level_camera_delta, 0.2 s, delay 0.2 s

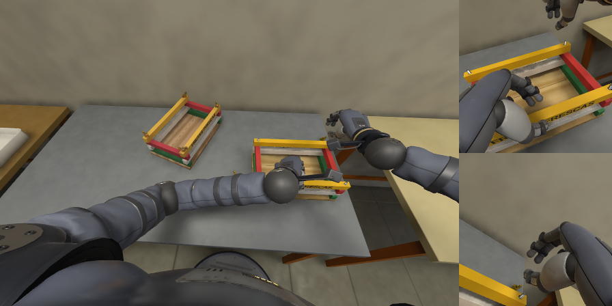R 350 436 423, 3 86 52, 6 -52 85, 17, tips 15 30 125, 24 63 126, 6 61 126, -10 40 66, -21 39 60. L 226 499 260, 50 87 -2, -8 3 -100, 30, tips 14 -24 124, 24 -69 125, 6 -69 125, -10 -40 66, -21 -39 60. Base. Camera 624, 0 81 59, 100 0 0

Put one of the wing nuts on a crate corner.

R453531475477476499483t500508500i500490500m500490500r500500500l500500500 L454484519502530514501t500500500i500500500m500500500r500500499l500500500 B500500500
